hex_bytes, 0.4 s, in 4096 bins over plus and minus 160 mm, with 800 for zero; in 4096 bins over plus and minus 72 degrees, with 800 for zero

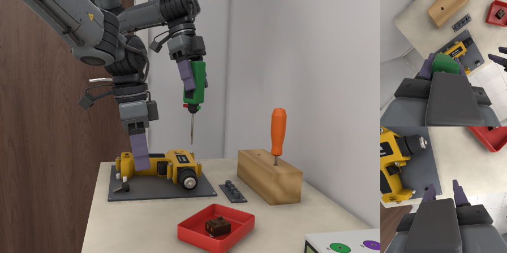R -93 207 695, 15 99 3, 18 0 -98, 44. L 17 72 923, 27 94 -20, -59 -1 -81, 46. Base. Camera 297, 0 19 98, 100 -2 0

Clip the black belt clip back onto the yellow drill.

70161E7FC7FB93380087993A82276983180A76B9BE800800800
